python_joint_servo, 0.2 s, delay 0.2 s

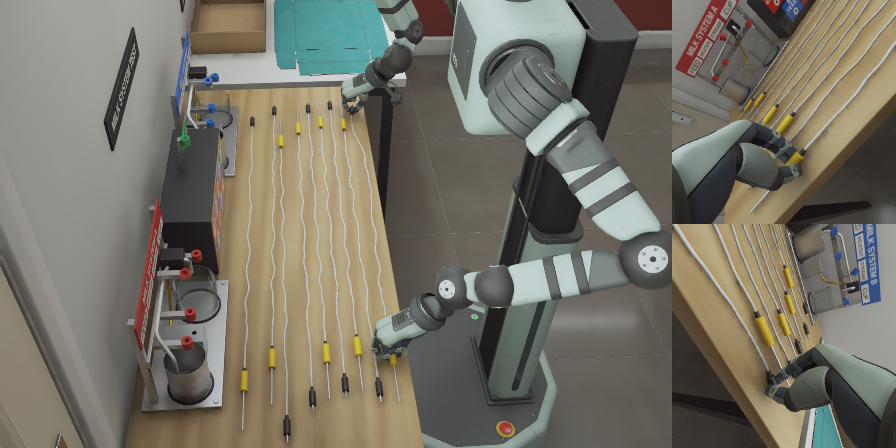R joints 91 49 -21 120 -68 54 -99, 280 -427 14, 2 -34 -94, 100 1 2, 0, tips 16 31 104, 14 49 105, 5 37 55, -8 32 49. L joints 124 133 18 126 19 33 -122, 276 357 12, -1 2 -100, -100 0 1, 8, tips 12 -28 104, 20 -49 105, 6 -48 106, -9 -36 47. Torso joints 834. Base. Camera 437 1113 1039, -6 -73 -68, -100 7 1
right.servo_j([1.585, 0.861, -0.366, 2.096, -1.188, 0.950, -1.731])
right.gripper.move(0.000)
right.move_thumb(0.016, 0.031, 0.104)
right.move_index(0.014, 0.049, 0.105)
right.move_middle(0.005, 0.037, 0.055)
right.move_ring(-0.008, 0.032, 0.049)
left.servo_j([2.166, 2.313, 0.316, 2.200, 0.331, 0.584, -2.137])
left.gripper.move(0.008)
left.move_thumb(0.012, -0.028, 0.104)
left.move_index(0.020, -0.049, 0.105)
left.move_middle(0.006, -0.048, 0.106)
left.move_ring(-0.009, -0.036, 0.047)
torso.move(0.834)
base.move(0.000, 0.000, 0.000)

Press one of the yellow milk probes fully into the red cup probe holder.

right.servo_j([1.579, 0.861, -0.358, 2.090, -1.184, 0.951, -1.726])
right.move_thumb(0.021, 0.046, 0.098)
right.move_index(0.016, 0.037, 0.101)
right.move_middle(0.005, 0.037, 0.056)
right.move_ring(-0.008, 0.032, 0.050)
left.servo_j([2.111, 2.184, 0.257, 2.201, 0.202, 0.576, -2.080])
left.gripper.move(0.000)
left.move_thumb(0.014, -0.044, 0.099)
left.move_index(0.019, -0.042, 0.103)
left.move_middle(0.005, -0.039, 0.102)
